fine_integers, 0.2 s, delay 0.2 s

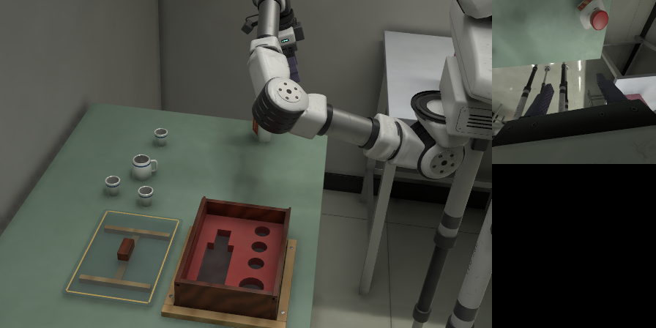R 566 -254 249, -32 -5 -95, 16 -99 0, 82. Base. Camera 494 1234 993, 10 -81 -57, -99 -15 5
56590,-25436,24932,30628,2534,-5048,8200,0,0,0

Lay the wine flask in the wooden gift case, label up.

62727,-24763,23242,28979,4377,-8661,8200,-5,-9,1
